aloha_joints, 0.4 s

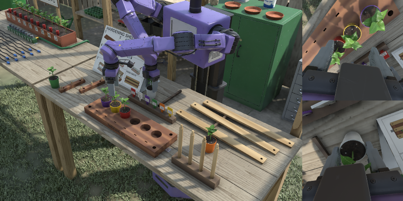R joints 124 10 46 129 -68 -49 114, 305 -45 66, 0 0 -100, 1 -100 0, 56. L joints 107 3 64 67 -37 -90 38, 553 -24 171, 0 0 -100, -70 -71 0, 78. Torso joints 813. Base. Camera 1185 1094 1008, -50 -64 -58, -79 61 -1
[1.875, 0.047, 1.114, 1.168, -0.645, -1.562, 0.667, 0.83, 2.156, 0.166, 0.797, 2.243, -1.189, -0.850, 1.986, 0.60, 0.813, 0.000, 0.000, 0.000]

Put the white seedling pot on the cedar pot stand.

[1.877, 0.047, 1.115, 1.171, -0.644, -1.563, 0.669, 0.83, 2.205, 0.216, 0.840, 2.272, -1.105, -0.905, 1.955, 0.57, 0.812, 0.000, 0.000, 0.000]
